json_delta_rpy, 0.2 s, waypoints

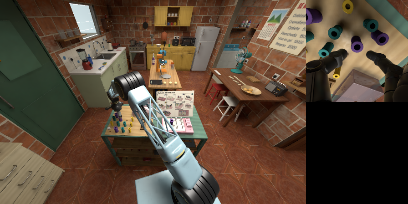R 817 328 970, 8 1 -100, 97 22 8, 44, tips 0 -35 176, 30 125 157, 0 33 178, -30 123 159. Base. Head -15 41. Camera 22 181 1765, 73 -20 -65, -27 -96 0

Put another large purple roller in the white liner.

{"arm": {"position": {"x": 3.0, "y": 5.4, "z": -9.2}, "rotation": {"roll": 0.3, "pitch": -0.3, "yaw": 0.0}, "thumb": {"thumb_x": 0.0, "thumb_y": -0.6, "thumb_z": 0.0}, "index": {"index_x": 0.0, "index_y": -0.5, "index_z": 0.3}, "middle": {"middle_x": 0.0, "middle_y": 0.1, "middle_z": 0.0}, "ring": {"ring_x": 0.0, "ring_y": 2.5, "ring_z": -2.4}}}
